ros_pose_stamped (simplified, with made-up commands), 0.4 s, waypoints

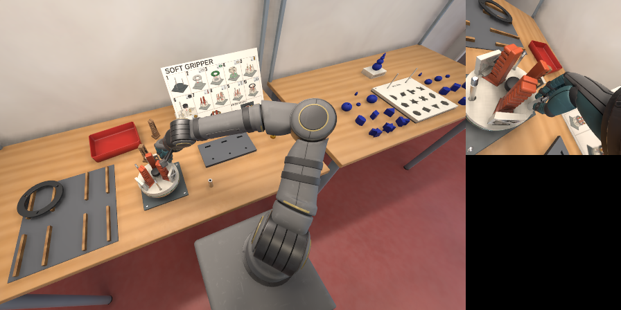R 461 195 104, -2 6 -100, 86 50 2, 7, tips 13 29 105, 20 49 106, 5 50 105. Base. Camera 8 131 663, 55 -23 -80, -38 -93 0
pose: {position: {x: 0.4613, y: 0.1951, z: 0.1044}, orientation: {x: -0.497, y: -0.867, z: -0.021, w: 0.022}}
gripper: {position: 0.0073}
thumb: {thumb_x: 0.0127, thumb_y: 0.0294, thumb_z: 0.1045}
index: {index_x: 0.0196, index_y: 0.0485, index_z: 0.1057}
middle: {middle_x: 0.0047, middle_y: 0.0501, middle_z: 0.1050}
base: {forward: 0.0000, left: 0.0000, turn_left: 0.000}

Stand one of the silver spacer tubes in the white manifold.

pose: {position: {x: 0.4617, y: 0.1947, z: 0.1044}, orientation: {x: -0.497, y: -0.867, z: -0.021, w: 0.022}}
gripper: {position: 0.0117}
thumb: {thumb_x: 0.0126, thumb_y: 0.0269, thumb_z: 0.1048}
index: {index_x: 0.0196, index_y: 0.0514, index_z: 0.1057}
middle: {middle_x: 0.0047, middle_y: 0.0534, middle_z: 0.1050}
base: {forward: -0.0001, left: -0.0001, turn_left: 0.000}
